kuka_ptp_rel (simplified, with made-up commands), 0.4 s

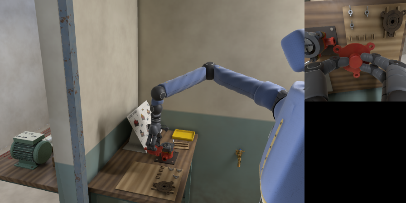R joints 102 41 -110 103 -73 8 65, 770 -221 146, 0 6 -100, 5 100 6, 26, tips 0 -25 158, 15 23 161, -15 23 160. Torso joints 735. Base. Camera 295 1044 882, 35 -89 -30, -93 -37 1

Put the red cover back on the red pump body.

PTP_REL {A1 3.49, A2 9.49, A3 -3.19, A4 1.57, A5 -0.97, A6 1.23, A7 -8.35}
GRIP(11.1)
